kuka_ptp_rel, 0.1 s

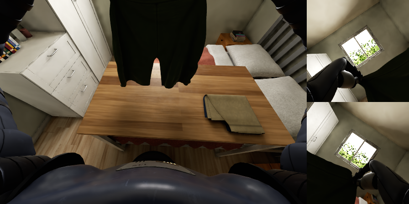R joints 98 43 -65 103 42 -66 56, 655 -145 544, 65 15 -75, 75 8 66, 0, tips 16 41 126, 22 52 126, 8 52 126, -12 47 121, -28 49 109. L joints 98 50 -66 103 49 -60 51, 657 196 544, 64 -16 -75, -75 9 -66, 0, tips 14 -44 124, 22 -51 126, 3 -49 125, -13 -47 122, -28 -49 109. Torso joints 729. Base. Head 3 57. Camera 120 4 626, 54 3 -84, 5 -100 0

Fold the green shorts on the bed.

R: PTP_REL {A1 -0.99, A2 -1.88, A3 -0.35, A4 -4.49, A5 -1.45, A6 3.39, A7 -1.50}
L: PTP_REL {A1 -0.99, A2 -1.88, A3 -0.48, A4 -4.20, A5 -1.56, A6 3.52, A7 -1.19}
SET_torso({t1 1.9})
